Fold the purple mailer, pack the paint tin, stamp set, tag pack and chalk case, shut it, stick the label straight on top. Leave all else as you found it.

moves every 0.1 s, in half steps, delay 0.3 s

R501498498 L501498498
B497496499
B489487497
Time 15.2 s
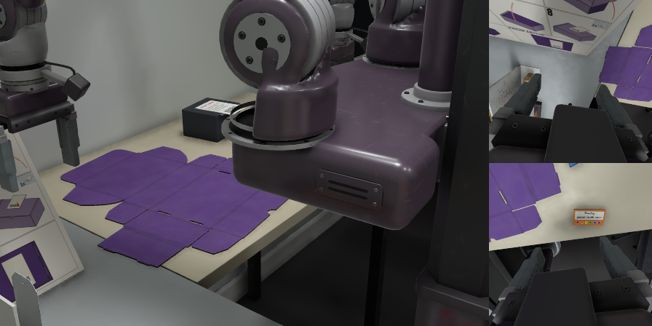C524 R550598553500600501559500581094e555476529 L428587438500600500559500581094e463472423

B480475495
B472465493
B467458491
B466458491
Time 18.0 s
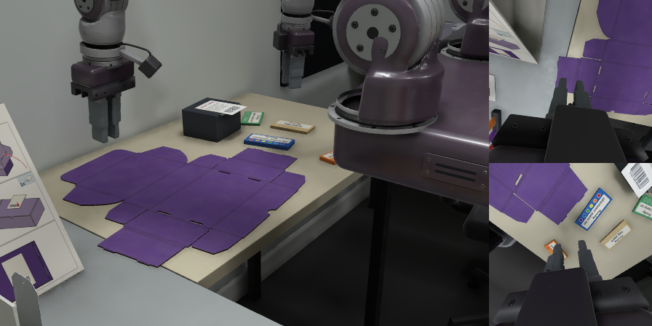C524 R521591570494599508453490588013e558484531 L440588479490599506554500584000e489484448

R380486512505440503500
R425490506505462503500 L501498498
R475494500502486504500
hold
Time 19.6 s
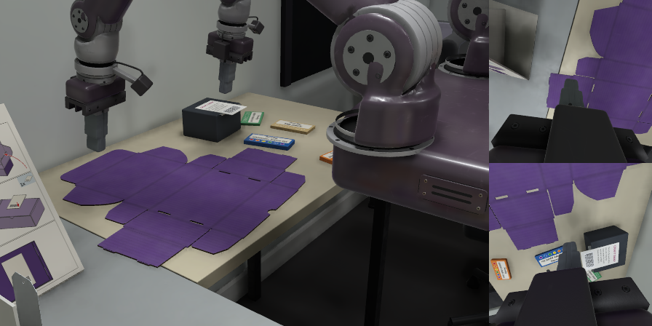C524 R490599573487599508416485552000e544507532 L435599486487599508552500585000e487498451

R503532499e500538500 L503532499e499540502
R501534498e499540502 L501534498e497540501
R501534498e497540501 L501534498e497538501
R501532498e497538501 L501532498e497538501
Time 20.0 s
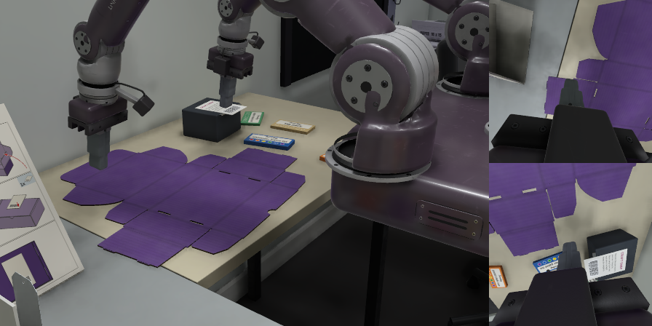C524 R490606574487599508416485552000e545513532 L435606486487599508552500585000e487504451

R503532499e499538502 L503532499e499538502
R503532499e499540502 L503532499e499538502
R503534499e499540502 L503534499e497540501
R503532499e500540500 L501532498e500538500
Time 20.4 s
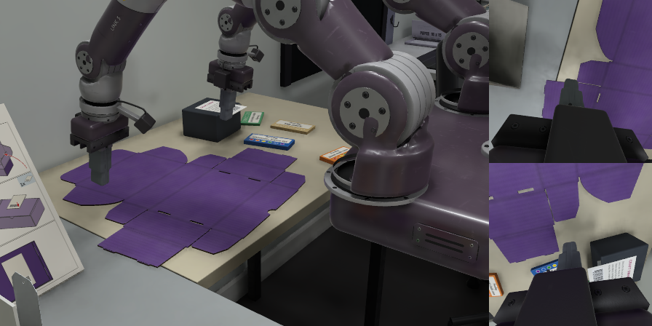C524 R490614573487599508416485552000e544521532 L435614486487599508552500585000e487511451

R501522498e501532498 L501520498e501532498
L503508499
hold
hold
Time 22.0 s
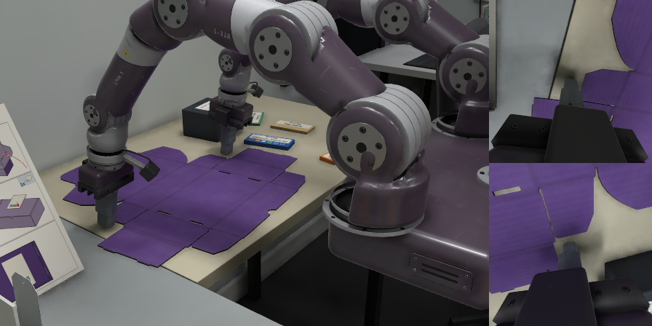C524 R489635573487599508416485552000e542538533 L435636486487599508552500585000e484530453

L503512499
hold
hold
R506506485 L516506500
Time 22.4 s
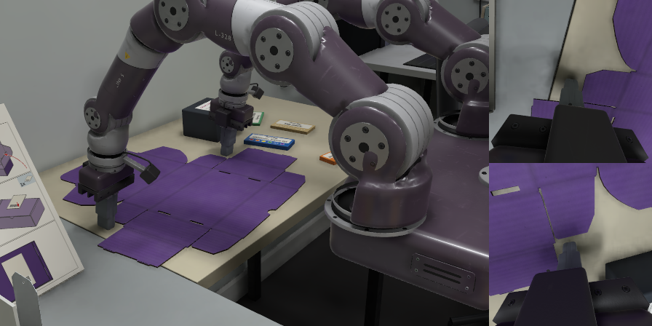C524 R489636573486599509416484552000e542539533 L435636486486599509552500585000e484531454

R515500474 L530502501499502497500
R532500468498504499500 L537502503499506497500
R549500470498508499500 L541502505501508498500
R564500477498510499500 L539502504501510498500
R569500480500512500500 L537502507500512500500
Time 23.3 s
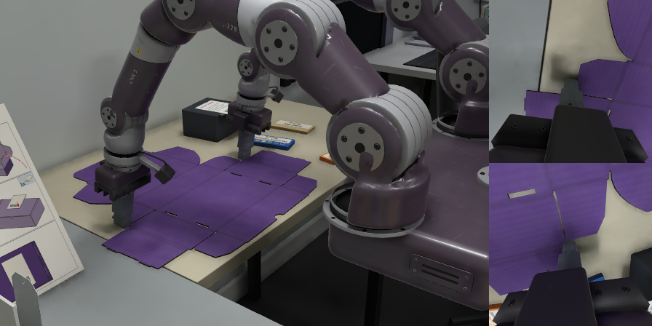C524 R502636566487599510420484558000e547529530 L443636487487599509559500581000e488527455

hold
R500500500 L504502500
R502498501 L503500499
R503490511 L496492495
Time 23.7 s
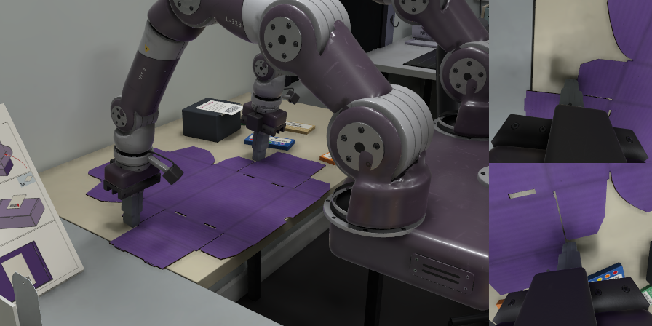C524 R509636564488599510423484561000e550525530 L447636488487599510563500578000e489526455

R506476517 L489480491500500500510
R505458507 L492458498500500500507
R504448489502500501517 L510446506499500497533
R512458454 L542458519496500495500
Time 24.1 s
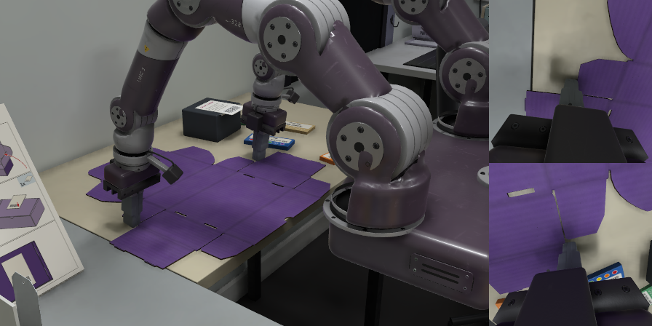C524 R509635565488599509423485561000e550525530 L446636488488599510563500578000e489525455

R524478422502500501526 L569480532493500492540
R527490407502500504500 L582494542492500491540
R527496405501500503516 L585500541492500491540
R528498403501500503500 L585504541493500489540
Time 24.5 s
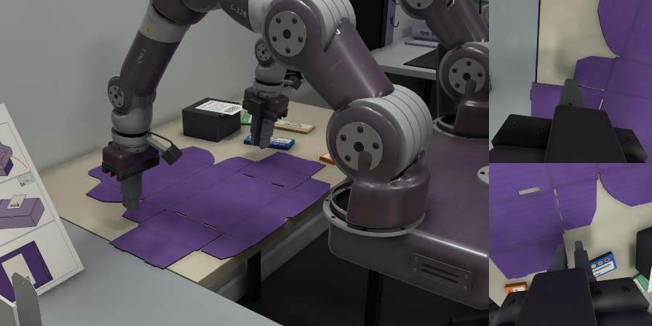C524 R510626562487599510423484561017e554518526 L449627489489599509563500578003e492520454

R528498403501500503515 L579508538493500489522
R528498403501500503500 L555520524495500493500
R529498401502500501516 L530530512
R527498400502500501500 L511522504
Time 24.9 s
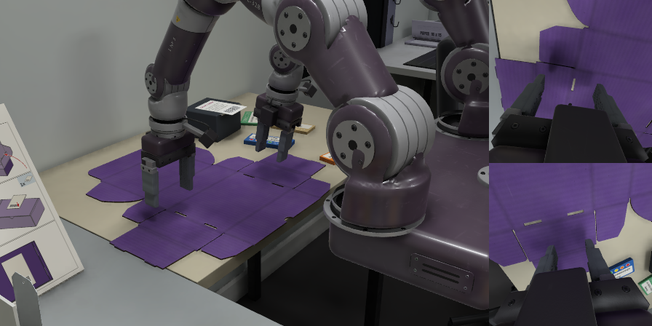C524 R516625542485598512423480561049e556510515 L467627498496600502563501578083e500519461

R528498398501500503515 L503508499501500498500
R529498401501500503500 L501500498
R528500410501500503500
R518502444
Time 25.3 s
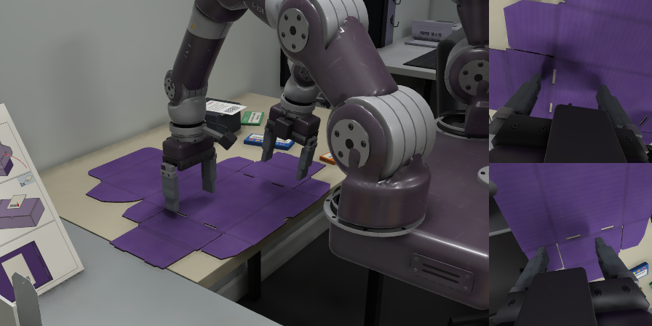C524 R521624522483597515424478561080e562507502 L474632502499600500563501578094e502522466

R508502477
hold
hold
hold
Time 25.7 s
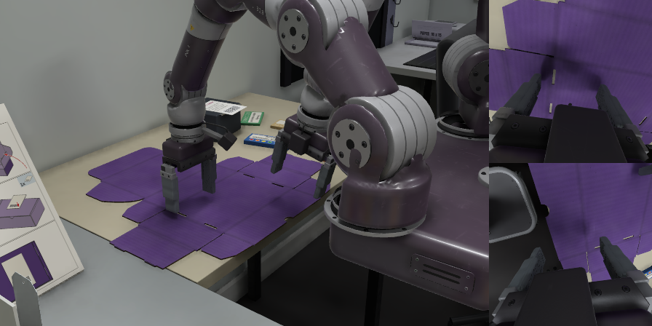C524 R526624504481597516424475560094e571508491 L474632502500600500563500578094e502522466

hold
R504498498 L504498498
L504496498
hold
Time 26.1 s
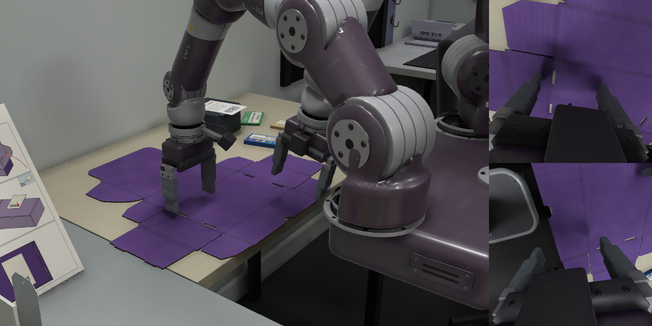C524 R526624504481597515424476561094e570508491 L474632502500600500563500578094e502522466

R501498498
hold
hold
R495524502 L502514497
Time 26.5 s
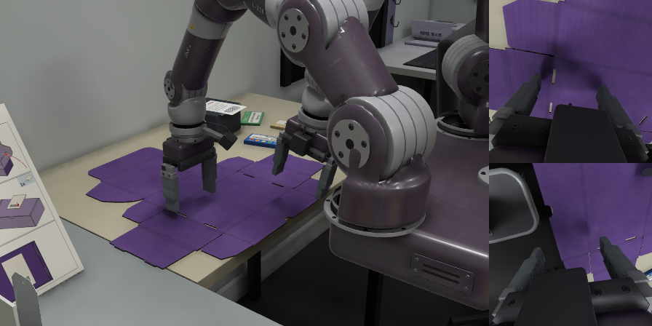C524 R526624504481597515424476561094e571507491 L475632502500600500563500578094e502522466

R485548505 L501530494
R483558506 L500532496
R483552506 L501522498
R483532509 L502516497
R484512512
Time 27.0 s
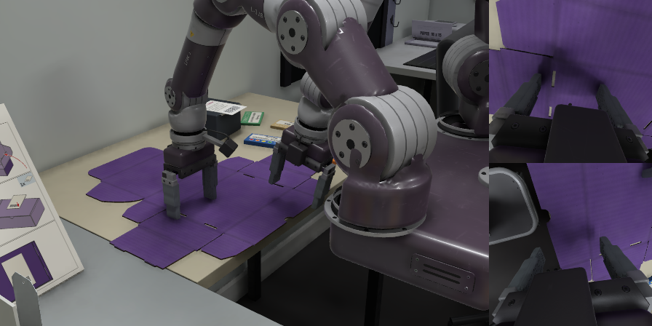C524 R524631505481597515424476561094e567512492 L475636501500600500563500578094e502524466

R485498510
R489492507
R495484504
R496474502
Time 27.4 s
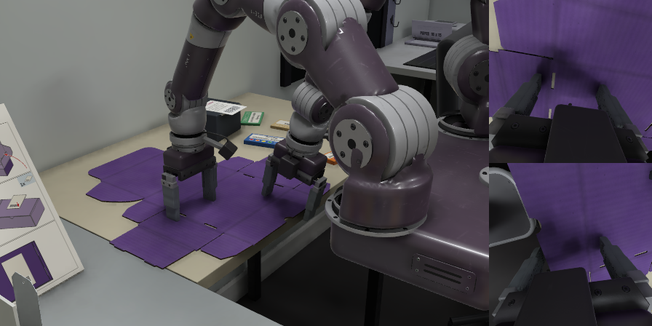C524 R520637507481597515424476560094e562519493 L475636501500600500563500578094e501525467

R494468503498500499500
R490464506
R486462508498500496500
R481460512
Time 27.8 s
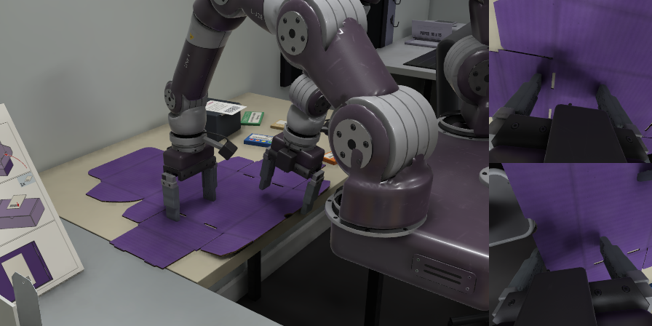C524 R520633507481597515424476561094e562516494 L474636501500600500563500578094e501525467

R475464516497500498500
R471468518497500498500
R467472522497500498500
R459474527498500499500 L505516496
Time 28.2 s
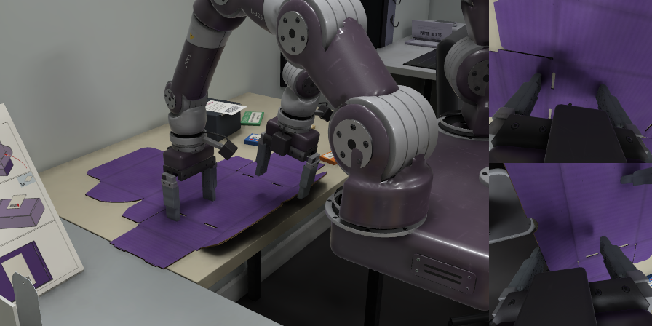C524 R518625509484598513423479561094e559509495 L474636501500600501562500578094e501525467

R452480535
R451488537501502503492
R461498528
R473506519501500503463
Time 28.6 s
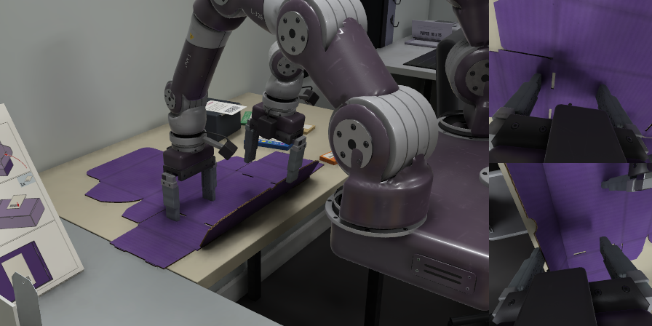C524 R510619515487599510422484561094e556506499 L474636501500600501562500579094e501525467

R479522516
R479534516
R480538514
R484532512502502501500
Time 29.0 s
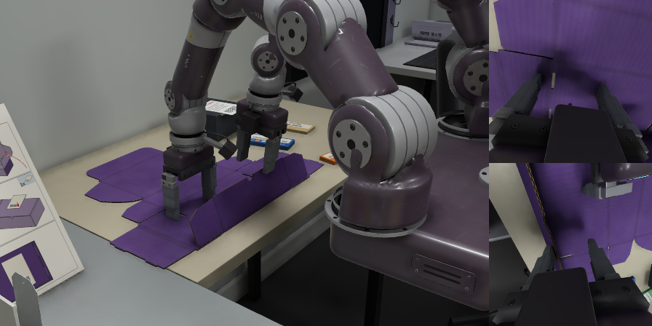C524 R505620519487599510422484561051e553508501 L474636501500600501562500579094e501525467

R492520507
R495514504
hold
hold
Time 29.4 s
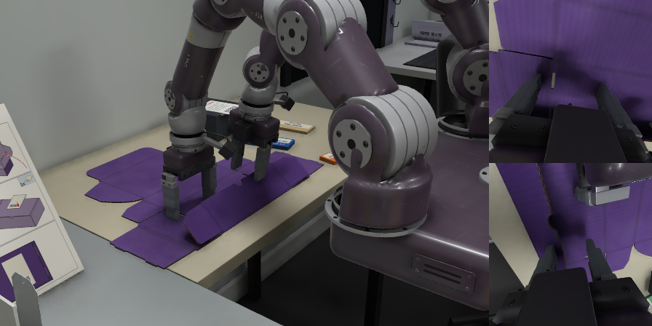C524 R501626522487599510423484561051e548514504 L474636501500600501562500579094e501525467

hold
hold
hold
hold
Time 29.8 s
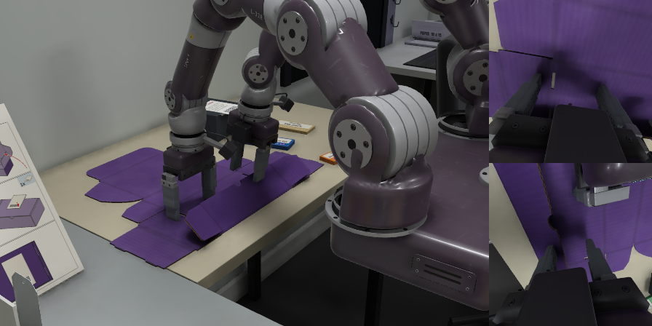C524 R501626522487599510423484561051e548514504 L474636501500600501562500579094e501525467

hold
hold
R495510504502498501500
R493514508
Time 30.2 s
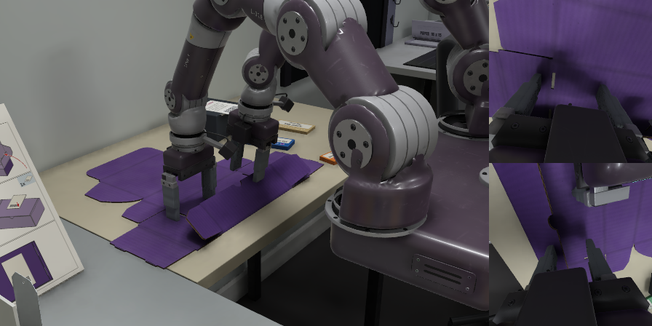C524 R501626522487599510423483561051e548514504 L474636501500600501562500579094e501525467

R493516508
R493516508
hold
R497512505
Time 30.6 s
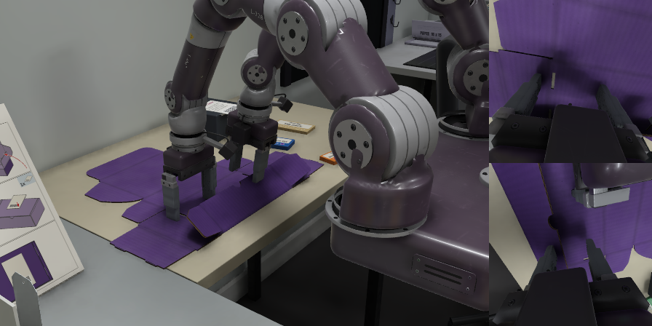C524 R500627522487599510422484561052e547515504 L474636501500600501562500579094e501525467

R504498500
R514482492502500504490
R524474486
R530474480502500501490
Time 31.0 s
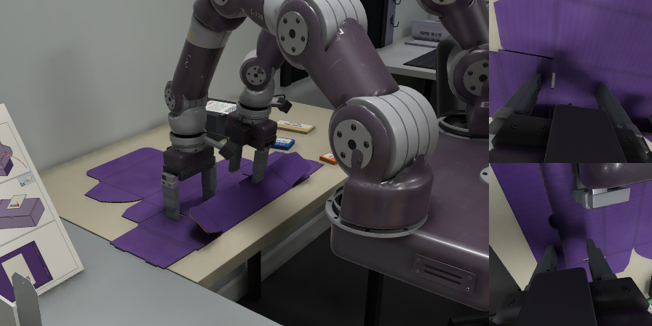C524 R500627522487599510422484561051e547515504 L474636501500600501562500579094e501525467

R532480477
R535486474498500499493
R540496474495500493500
R540504479492500486496
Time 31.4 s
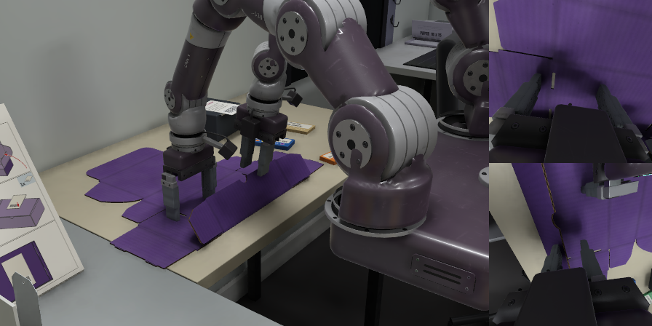C524 R505622519486598511422483560034e552510502 L474636501500600500562500579094e501525467

R538512485488500481500
R533514491484500479500
R519510495489500487500
R508504498496500495478 L505508496
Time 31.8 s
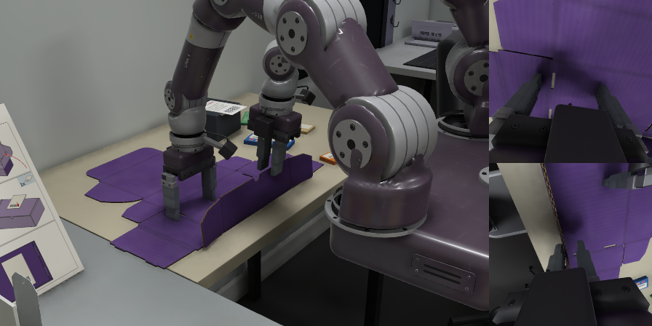C524 R513622514492600506421490561023e555507500 L474636501500600500562500579094e501525467

L504466493500500500500
L503418486500500500460
L501396462502500504460
R504498498 L506408430503500506460
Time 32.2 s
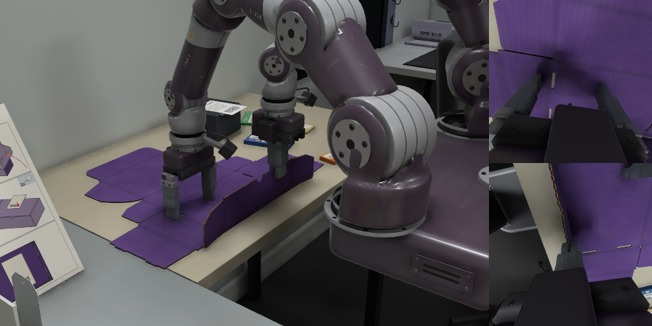C524 R517623513500600500421500561003e553508502 L475636501500600500562500578094e501525467

L519434419504500505471
L533458422506500501463
L558480422506500497500
L580494419507500495488
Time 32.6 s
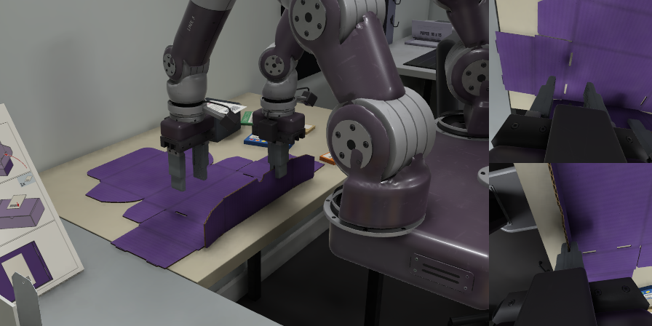C524 R517623513500600500421500561003e554508502 L476615489497600504562499579025e508506452

L591500416508500493500
L587500420508500493500
L555500448505500496500
L520500481
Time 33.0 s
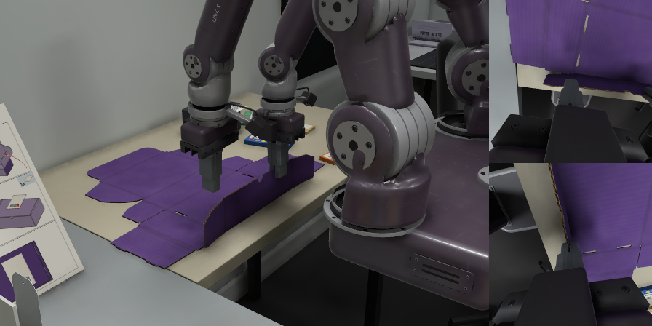C524 R517623513500600500421500561003e554508502 L488613474498600509562494578000e515499443

hold
hold
L503498499
hold
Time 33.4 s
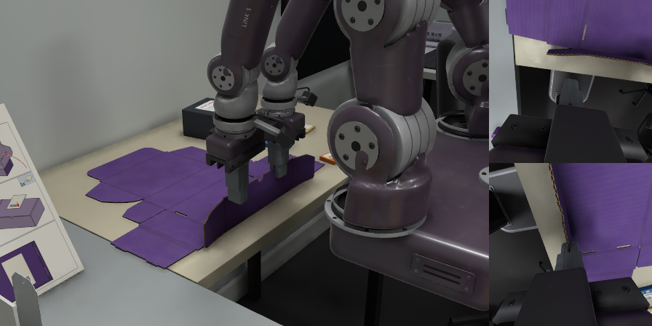C524 R517623513500600500421500561003e554508502 L497613466501599513562490578000e521495435

L491500495
L469506489
L465520489
L481538494
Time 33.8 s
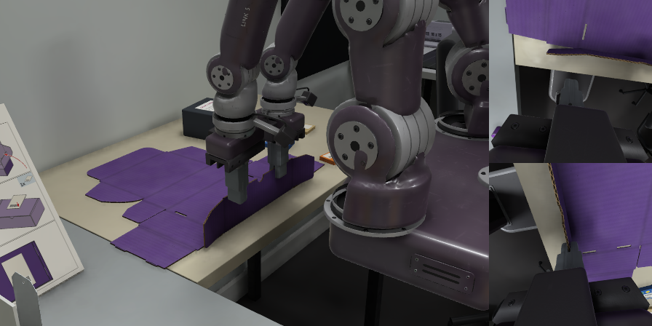C524 R517623513500600500421500561003e554508502 L497613466501599512562490578000e521495435

L497550498
L500552500
L488540505
L466518515
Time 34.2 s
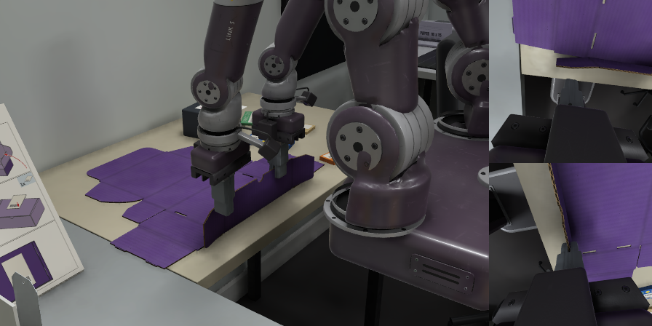C524 R517623513500600500421500561003e554508502 L492619464501599512561489578000e515498437

L451502525
L450498531
L462498538
L475498548
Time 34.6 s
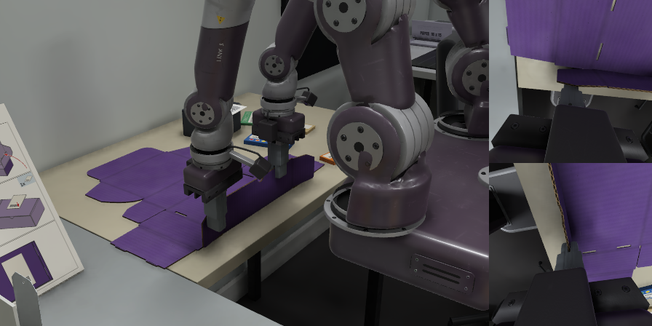C524 R517623513500600500421500562003e554508502 L487626467501599512562490578000e509505441

L488498553
L502498557
L517496556
L531498550
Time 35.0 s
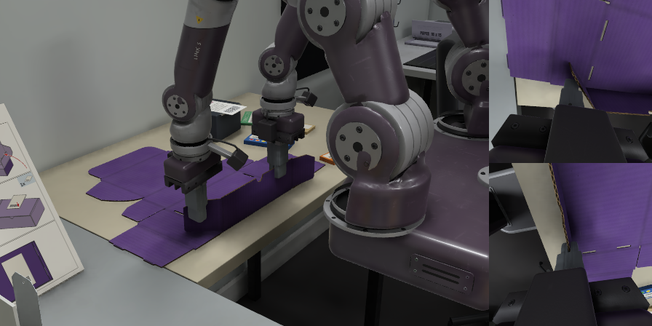C524 R517623513500600500422500562003e554508502 L479626476501599512561490578000e504508446

L542498540
L550498526
L550498513
L545498502
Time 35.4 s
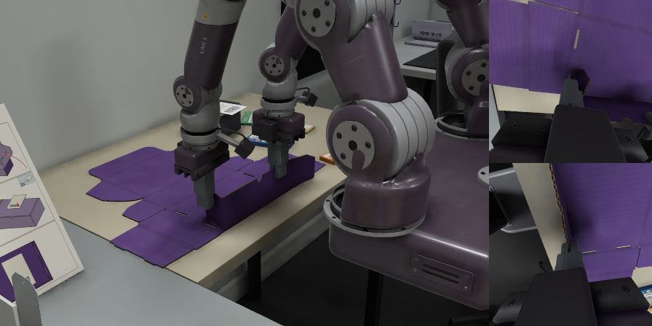C524 R517623513500600500422500562003e554508502 L483626487501599512561490578000e506509453

L531498497
hold
L486498497
L451498493
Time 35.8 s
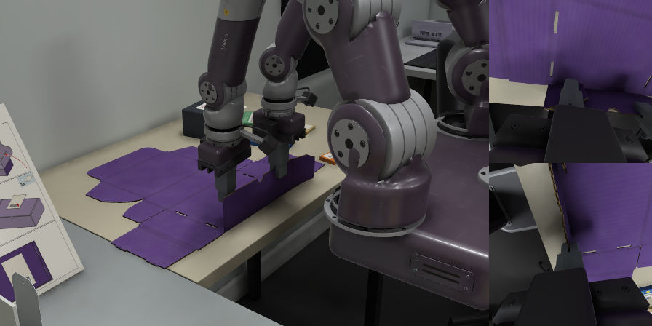C524 R517623513500600500421500561003e554508502 L493626489500599512562490578000e512508455

L429498478
L429498455503500499500
R503498499497500501500 L427486459509500500500
R503494499494500506500 L414470486521498500500
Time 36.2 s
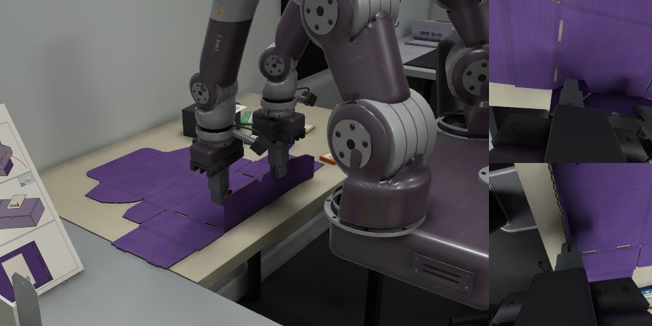C524 R517623513500600500421500561003e554508502 L485626488501599512561490578000e508509453

R504492500491500508500 L401466508528496500500
R503492502489500507500 L397476515530496496500
R503494502490502506500 L396490517532496493500
R503494502490502506500 L395502514531496490500
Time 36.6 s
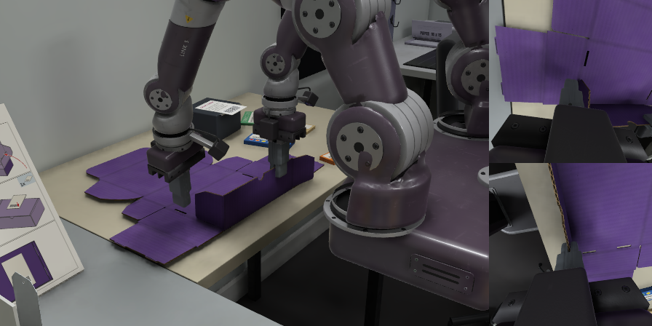C524 R517623513497600497421500561003e554507502 L469622483502597523561480577000e502509446

R503494502492500507500 L413512511527496492500
L446518511519498495500
L479530513514498496500
L500548516512498495500
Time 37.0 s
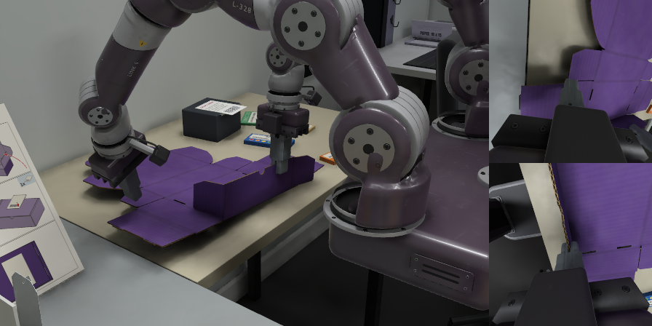C524 R517621514493599491421500561003e557506505 L447621487508590544556460572000e488518441

L508546514507498495500
R501500498 L508522507
hold
hold
